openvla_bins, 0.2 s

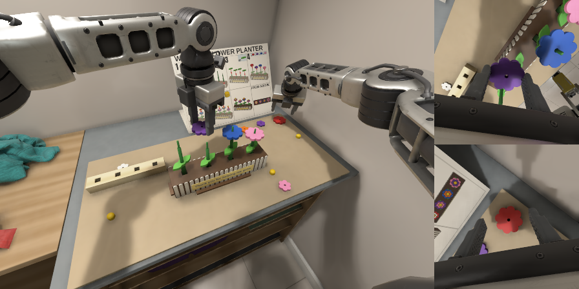R 277 -147 725, 14 37 92, 95 22 -23, 68. L -40 -51 447, 0 72 70, 71 50 -51, 49. Base. Head -13 44. Camera 1285, 0 -72 -69

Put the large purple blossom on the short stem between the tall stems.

128 128 129 129 128 128 159 128 128 128 128 128 128 91 128 128 128 128 128
